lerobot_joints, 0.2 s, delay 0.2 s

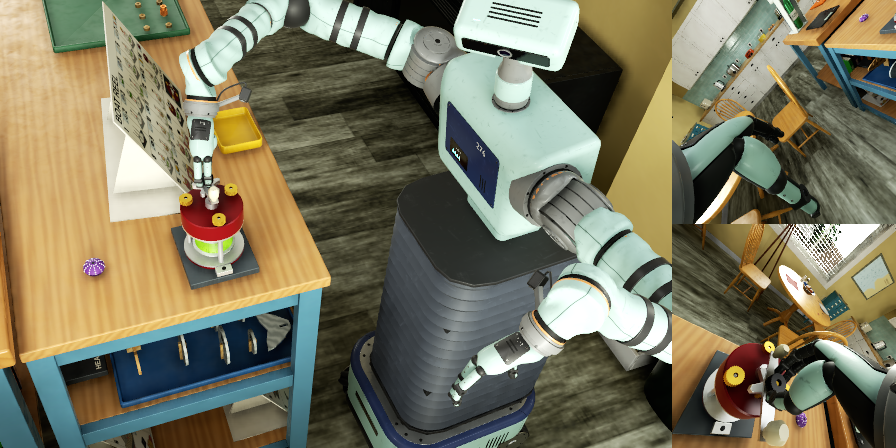R joints 98 64 -78 84 136 -67 -10, 588 -161 191, 0 -1 -100, 45 89 -1, 22, tips 13 23 104, 20 58 105, 5 57 105. L joints -27 83 66 123 121 -99 53, 357 448 248, 0 0 -100, -100 0 0, 81, tips 13 10 103, 18 -89 104, 3 -90 105. Torso joints 213. Base. Camera 854 865 1188, -33 -60 -73, -91 40 8
{"right_j1.pos": 97.9, "right_j2.pos": 64.5, "right_j3.pos": -77.6, "right_j4.pos": 83.7, "right_j5.pos": 135.7, "right_j6.pos": -67.2, "right_j7.pos": -9.6, "right_grip.pos": 27, "right_thumb_x.pos": 12.6, "right_thumb_y.pos": 23.1, "right_thumb_z.pos": 104.2, "right_index_x.pos": 20.0, "right_index_y.pos": 57.8, "right_index_z.pos": 105.2, "right_middle_x.pos": 5.4, "right_middle_y.pos": 56.7, "right_middle_z.pos": 104.7, "left_j1.pos": -27.5, "left_j2.pos": 83.4, "left_j3.pos": 65.9, "left_j4.pos": 122.9, "left_j5.pos": 121.4, "left_j6.pos": -99.1, "left_j7.pos": 52.6, "left_grip.pos": 100, "left_thumb_x.pos": 12.7, "left_thumb_y.pos": 10.3, "left_thumb_z.pos": 103.3, "left_index_x.pos": 17.8, "left_index_y.pos": -89.0, "left_index_z.pos": 104.3, "left_middle_x.pos": 3.4, "left_middle_y.pos": -89.5, "left_middle_z.pos": 105.3, "t1.pos": 213.1, "forward.pos": 0.0, "left.pos": 0.0, "turn_left.pos": 0.0}

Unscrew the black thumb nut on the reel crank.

{"right_j1.pos": 115.9, "right_j2.pos": 65.7, "right_j3.pos": -100.0, "right_j4.pos": 100.9, "right_j5.pos": 97.9, "right_j6.pos": -60.1, "right_j7.pos": 70.3, "right_grip.pos": 29, "right_thumb_x.pos": 13.0, "right_thumb_y.pos": 22.7, "right_thumb_z.pos": 104.1, "right_index_x.pos": 20.0, "right_index_y.pos": 59.2, "right_index_z.pos": 105.3, "right_middle_x.pos": 5.4, "right_middle_y.pos": 57.7, "right_middle_z.pos": 104.6, "left_j1.pos": -27.8, "left_j2.pos": 83.7, "left_j3.pos": 66.0, "left_j4.pos": 122.7, "left_j5.pos": 121.3, "left_j6.pos": -98.7, "left_j7.pos": 52.5, "left_grip.pos": 100, "left_thumb_x.pos": 12.7, "left_thumb_y.pos": 10.3, "left_thumb_z.pos": 103.3, "left_index_x.pos": 17.8, "left_index_y.pos": -89.0, "left_index_z.pos": 104.3, "left_middle_x.pos": 3.4, "left_middle_y.pos": -89.5, "left_middle_z.pos": 105.3, "t1.pos": 212.7, "forward.pos": 0.0, "left.pos": 0.1, "turn_left.pos": 0.0}
